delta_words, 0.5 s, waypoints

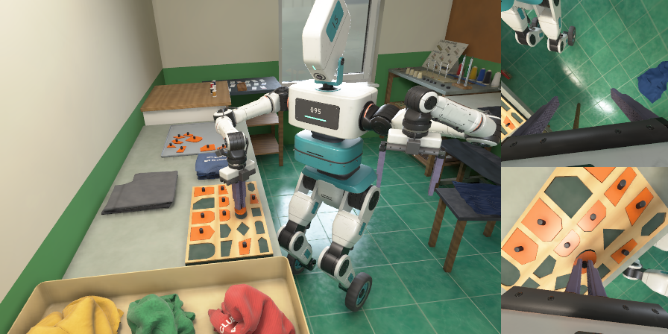R -70 695 1037, 0 100 0, 75 0 66, 13. L 427 515 833, 0 100 0, 92 0 -40, 128. Base. Camera 1529, -2 46 89, 100 4 0

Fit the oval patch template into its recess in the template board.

R right 1 down 20 near 1 tipaway 0 close 6
